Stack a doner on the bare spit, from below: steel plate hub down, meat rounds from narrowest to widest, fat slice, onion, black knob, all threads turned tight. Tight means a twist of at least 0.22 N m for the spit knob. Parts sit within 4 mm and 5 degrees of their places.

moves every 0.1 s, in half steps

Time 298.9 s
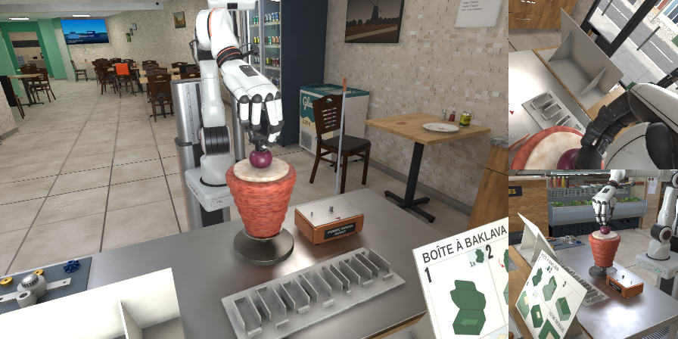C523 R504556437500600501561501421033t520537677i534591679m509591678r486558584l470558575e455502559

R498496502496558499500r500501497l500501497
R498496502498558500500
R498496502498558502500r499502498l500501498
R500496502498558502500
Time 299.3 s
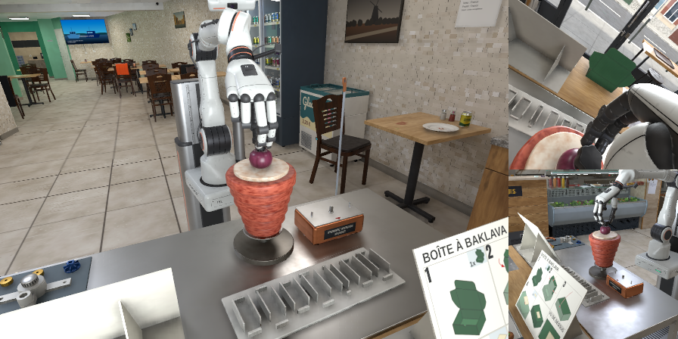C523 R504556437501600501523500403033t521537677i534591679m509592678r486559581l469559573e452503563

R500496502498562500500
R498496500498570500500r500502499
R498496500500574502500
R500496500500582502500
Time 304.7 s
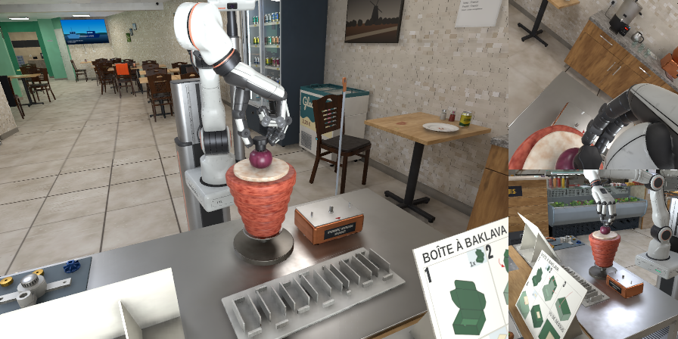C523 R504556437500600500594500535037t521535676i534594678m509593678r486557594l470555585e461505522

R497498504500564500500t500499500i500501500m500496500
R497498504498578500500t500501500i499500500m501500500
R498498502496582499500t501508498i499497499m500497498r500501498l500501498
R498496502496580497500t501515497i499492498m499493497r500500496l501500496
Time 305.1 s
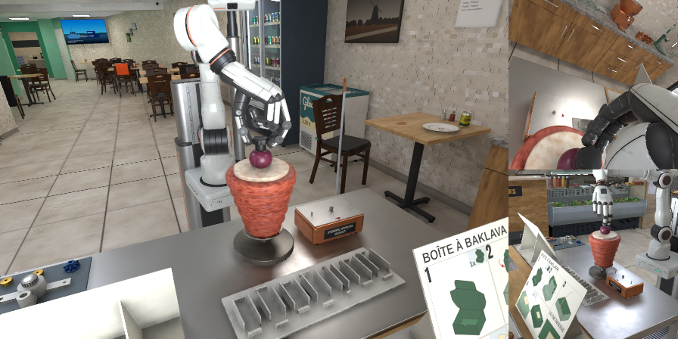C523 R504556437499600501599501483036t521535676i533593678m509593678r486557593l470555584e459502539

R498496502494574497500t502518496i499491498m499491497r500500496l501501496
R498496502494572499500r500500496l501501496
R500496502496568499500t502517496i499491498m500491497r500500496l501501496
R500496502496562499500m500490497r500500496
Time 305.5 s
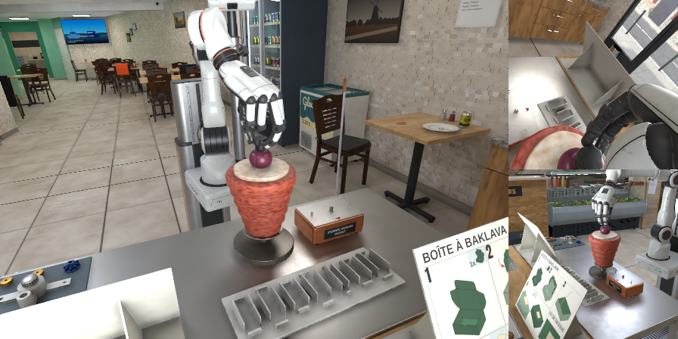C523 R504556437500600501576501435033t521537676i534592678m509592678r486557588l470557579e456502555

R498496502496560499500r500501496l500501497
R498496502496558499500r499501496l500501497
R498496502496558501500
R500496502498558502500r499501497l500501497
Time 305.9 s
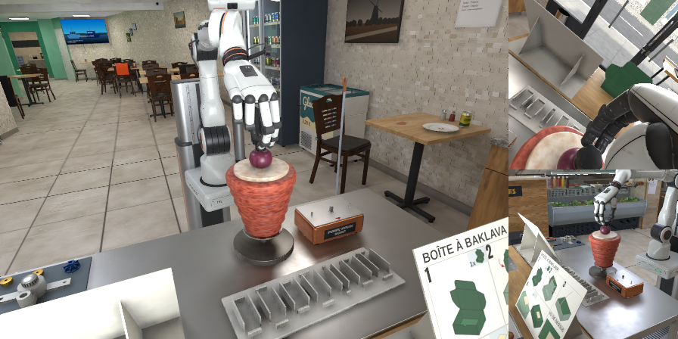C523 R504556437501600501540500408033t521537676i534592678m509592678r486558583l470558575e453503562

R500494502498558500500
R498494500498560500500
R500494500498564502500r500502498l500501499
R500494500498570502500
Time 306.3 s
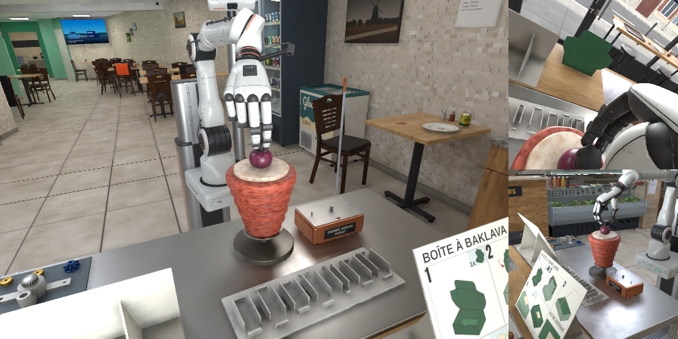C523 R504556437501600500496500400033t521537676i534592678m509592678r486559581l469559573e451503561

R500494500500576502500
R500494500500586500500
R500494500500594500500
R500494500502594500500
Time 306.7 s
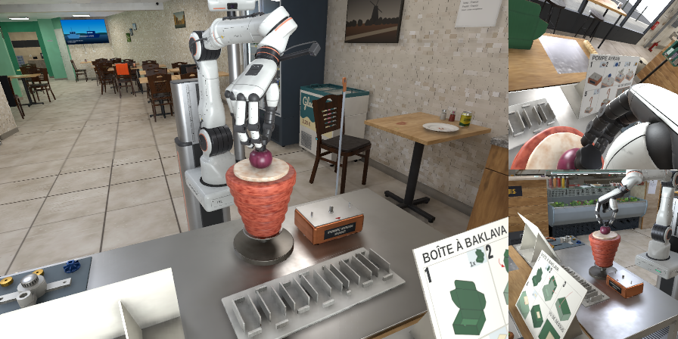C523 R504556437502600499437500422033t521537676i534592678m509592678r486560580l469560572e457501549

R500496500502592500500
R500496500502586500500
R500496500504582501500
R500496500504562501500
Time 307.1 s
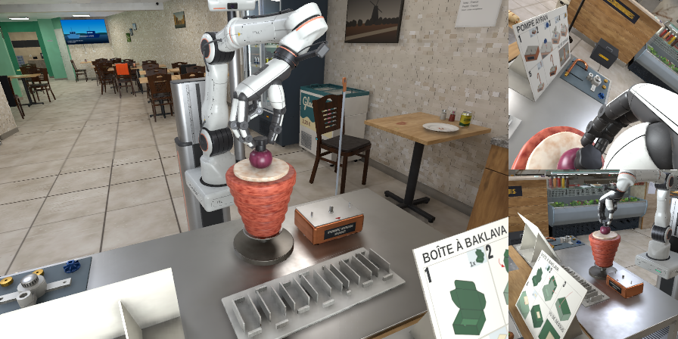C523 R504556437501600498403500477033t521537676i534591678m509592678r486560580l469560572e470504532

R502496500504528501500
R500496500502506500500
hold
hold
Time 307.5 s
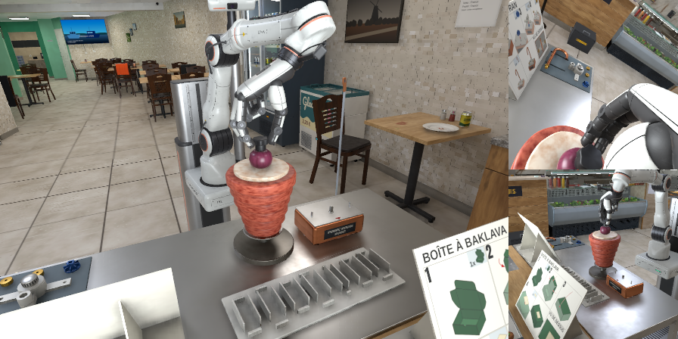C523 R504556437500600499401500489033t520538676i534592678m509592678r486560580l469560572e473505528

Rt502508499i499495499m500495498
Rt500499500i500499500m500499500
Ri500501500m500501500
Rt500499500i500501500m500501500
Rt500498500i500502500m500502500
Rt500497500i500502500m500502500
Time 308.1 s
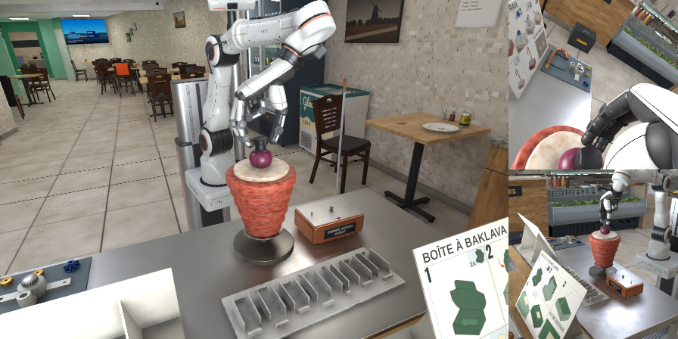C523 R504556437500600499401500489038t520535676i534594678m509595679r486560580l469560572e473505528

Rt501494500i500509499m500509499r500500504l501497503
Rt501496500i500507499r500498505l500498503
Rt501498500m500505499r500496506l501498508
Rm500500499r500498508l501499505
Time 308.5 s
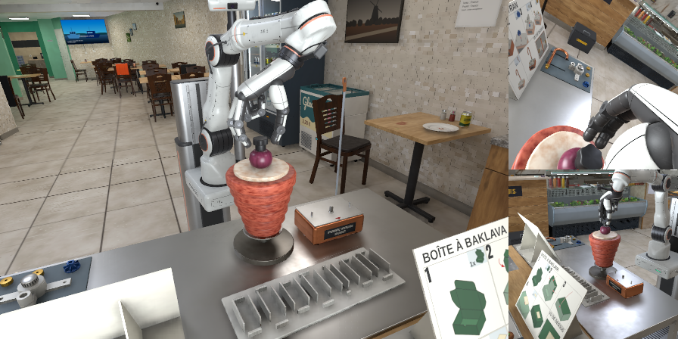C523 R504556437500600499401500489051t521531676i534602677m509604678r486557585l469557577e474505528

R498498502500484500500m500499500
R498498502500452500500r500501505l500500502
R497496504500426502500r500500503l500500502
R497496504500416502500r500500503l500500502
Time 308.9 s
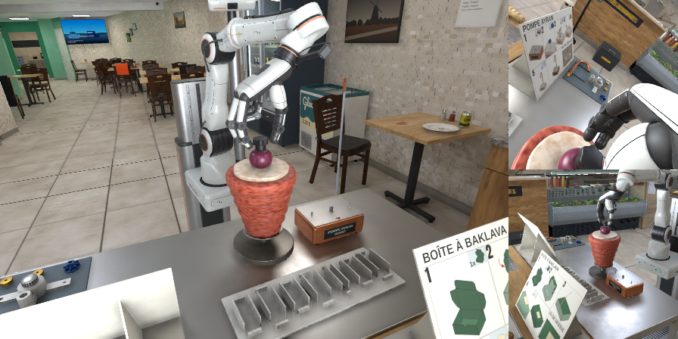C523 R504556437499600500409500458051t521530676i534602677m509603678r486557592l469556581e468503535

R497496504498412500500l501500502
R497496504498406498500l501500502
R497496504498404498500
R498496502496412497500l500499501
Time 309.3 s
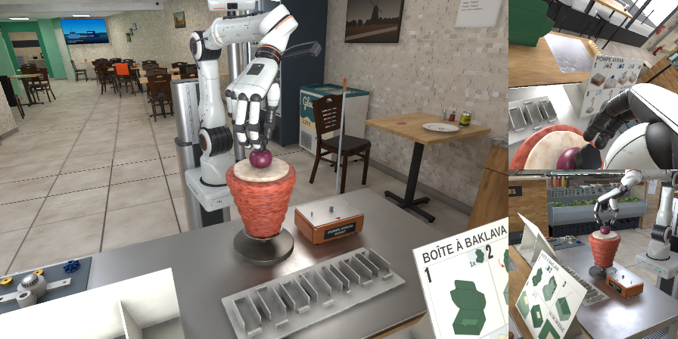C523 R504556437499600502456501410051t521530676i534602677m509603678r486557594l470556584e455502552

R498496502496420497500l500499501
R500498502496426497500
R498498502496434497500
R498498502496440497500
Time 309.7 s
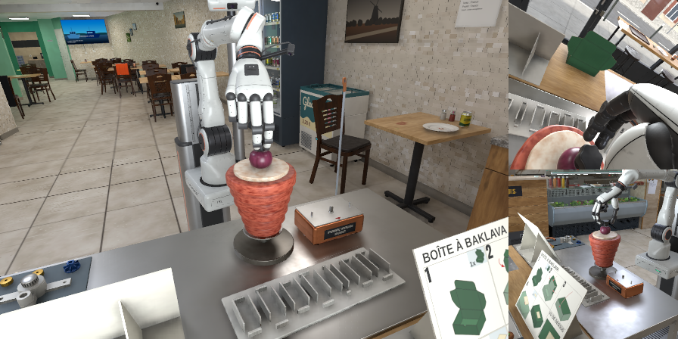C523 R504556437499600501511501401051t521530676i534602677m509603678r486557594l470555584e451503562

R498498502498442498500
R498500500498442498500
R498500500498442498500
R498500500500442498500
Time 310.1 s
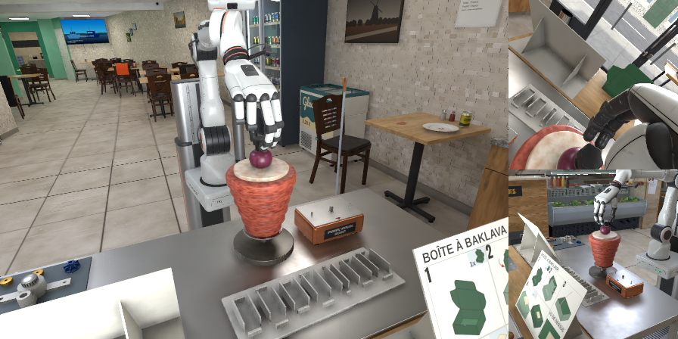C523 R504556437499600500552500415051t521530676i534602677m509603678r486557594l470555584e454503562

R498498500500442498500
R498500498500440498500
R500500500502434500500
R500500500502430500500
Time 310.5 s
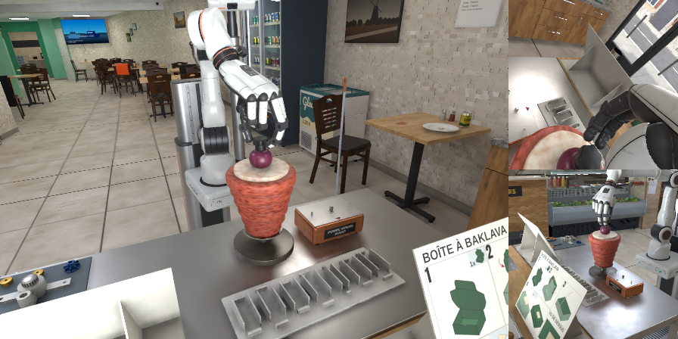C523 R504556437499600499585500447050t521530676i534602677m509603678r486557594l470555584e457502553

R500500500502428498500
R498500500504424499500
R498502498504420501500t500501500m500498500
R500502498504420501500t500504500i499497500m500495500
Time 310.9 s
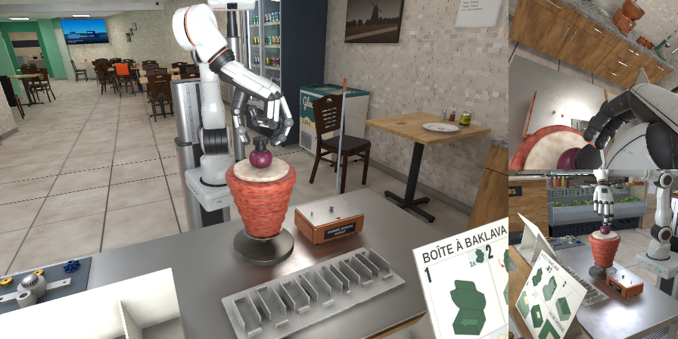C523 R504556437500600498600500494050t521531676i534602677m509603678r486557594l470555584e459502535

R502500500504424501500m500495500
R502500500504452501500t500503500i500497500m500495500
R500500500504482503500t500503500i500497500m500495500
Rm500495500
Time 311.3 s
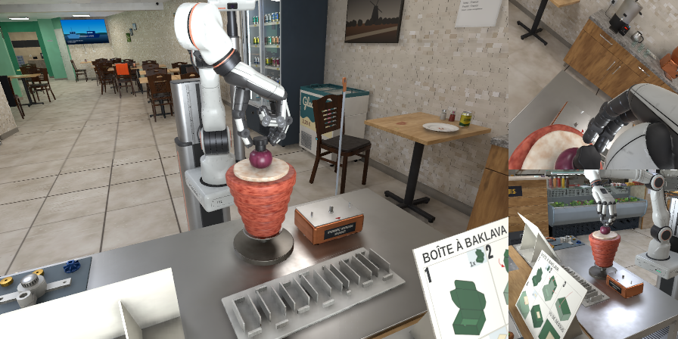C523 R504556437500600498593500537041t521535676i534598677m509595678r486557594l470555584e461505522

R500500502504504501500t500503500i500497500m500495500
R500500502502530500500t500499501i500497501m500499500
R498500502500560500500i500497501
R497496504498576498500t500499500i500496500m500501500
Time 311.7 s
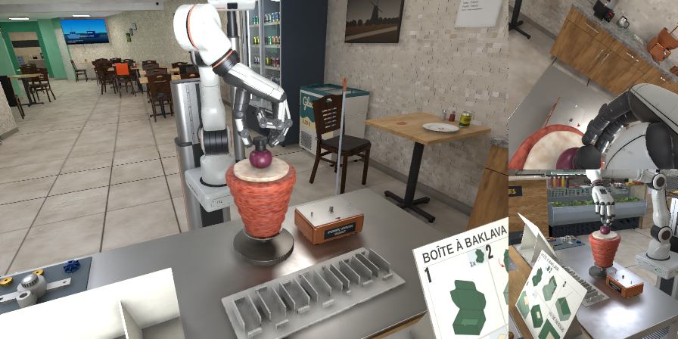C523 R504556437499600500599501516038t521534677i534594678m509593678r486557594l470555584e460504528

R497496504496582497500i500494500
R497496504496582497500t500506499i500498499m500498499
R498496502494576499500t501513498i499495499m500494498r500501497l501501498
R498498500494570499500t502519496i499493498m499491497r500500496l501501496
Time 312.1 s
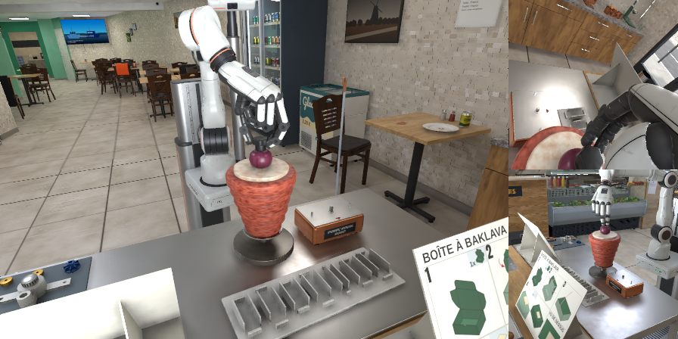C523 R504556437499600502591501458035t521537677i534592678m509594678r486557593l470556584e458501547

R498496500494568499500t502519495i498491497m499490496r500500496
R498496500496564499500t501520495i498490497m499489496r500500496l501501496
R498496500496560499500r500500496l501501497
R498496500496556499500r500500496l501501497
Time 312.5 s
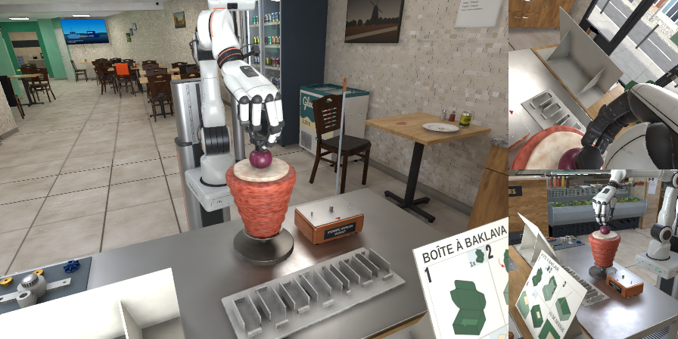C523 R504556437500600501560501420033t522538676i534591678m508593678r486557588l470557579e455502559

R498496500496558499500r500501496l500501497
R498496500498558502500
R496496499498558502500r499501496l500501497
R496496499498558500500
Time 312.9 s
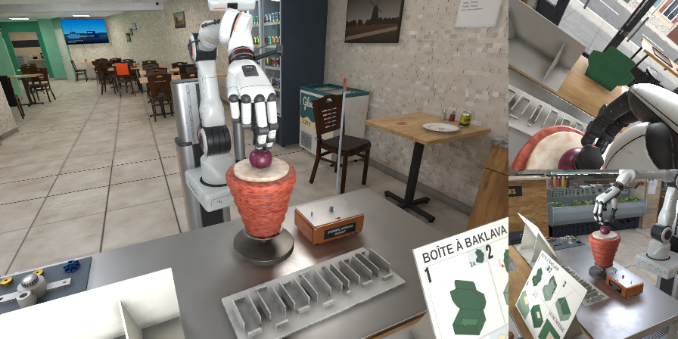C523 R504556437500600501521501402033t522538676i534592678m508593678r486558583l470558575e451503563

R496496499498562500500r499501497l500501497
R496496499498570500500
R496494499498574502500t500518495r500502498
R498496500500582502500
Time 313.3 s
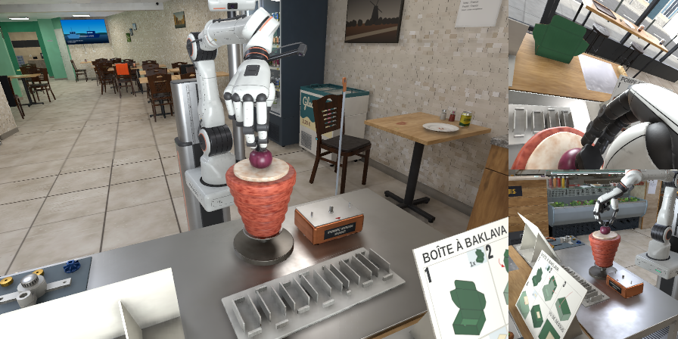C523 R504557437501600499470499404033t522538676i534592678m508593678r486559580l469559572e452502557

R496496499502592500500
R496496499502592500500
R498496500502590500500
R498496502504588501500
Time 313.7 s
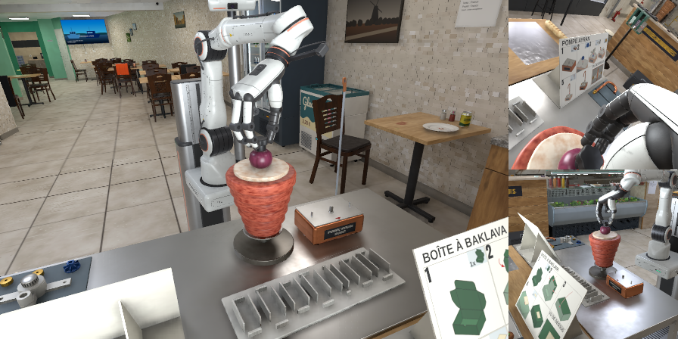C523 R504556437501600498417500445033t521538676i534591678m508592678r486560580l469559572e463502541

R498496502504584501500
R500498502504566501500
R500498502504536499500
hold
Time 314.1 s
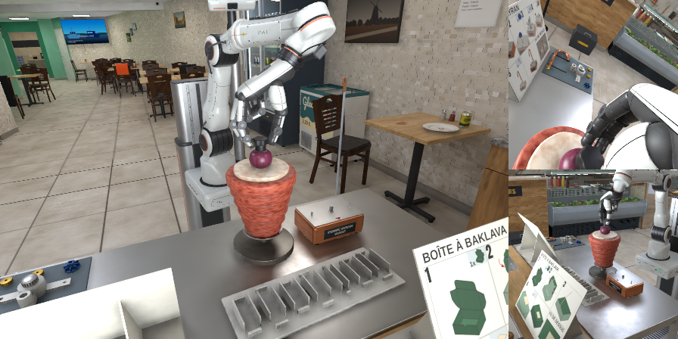C523 R504556437500600498401500489033t520538676i534591678m508593678r486560580l469559572e473505528

hold
hold
Rt501511498i499494499m500494498
Rt500502500i500499500m500499500
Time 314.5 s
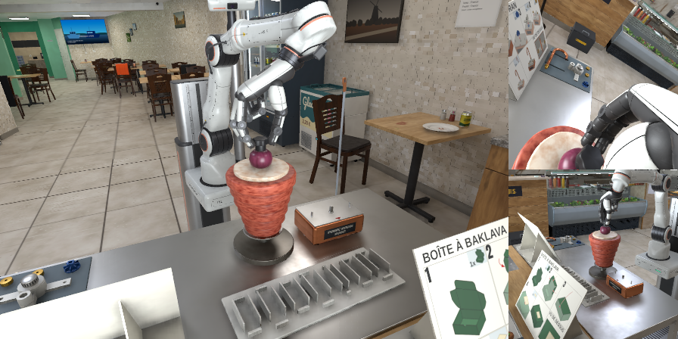C523 R504556437500600499401500490033t520538676i534592678m508593678r486560580l469559572e474505528

Rt500499500i500501500m500501500
Rt500499500i500501500m500501500
Rt500498499i500502499m500501499
Rt500497500m500502500
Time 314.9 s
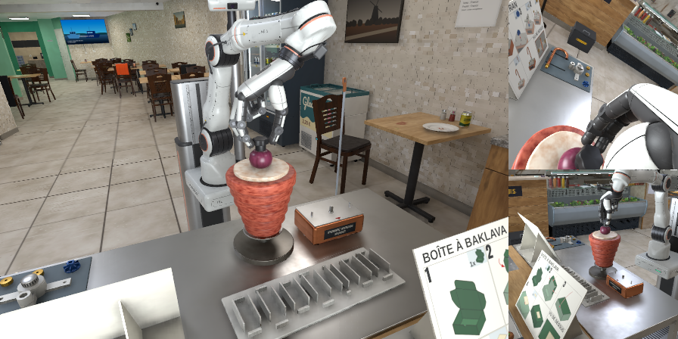C523 R504556437500600499401500489038t520536676i534594678m508596678r486560580l469559572e474505527

Rt500493500i499509499m500508499r500499502l501498503
Rt501496500i499510500r500499505l500498505
Ri500506500m500504499r500499505l501496505
Rt501500500m501500500r500498509l501498506
